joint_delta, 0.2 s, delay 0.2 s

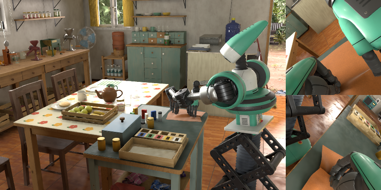R joints 69 59 -77 95 112 -71 -83, 434 -199 815, 1 0 -100, -31 95 0, 0, tips 16 52 118, 20 62 125, 4 61 122, -13 60 121, -27 62 109. L joints 75 -6 -77 42 84 -51 -34, 571 -167 816, 0 -1 -100, -29 96 -1, 0, tips 15 -41 126, 22 -50 126, 4 -48 126, -13 -47 121, -27 -49 109. Torso joints 241. Base. Camera -541 1618 1594, 60 -75 -29, -78 -62 -2

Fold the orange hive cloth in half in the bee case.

R504504504502503493502500t503518490i499479493m500497499r500498500l500498500 L510511491520505495516500t501489495i499505498m500501498r500496500l500497500
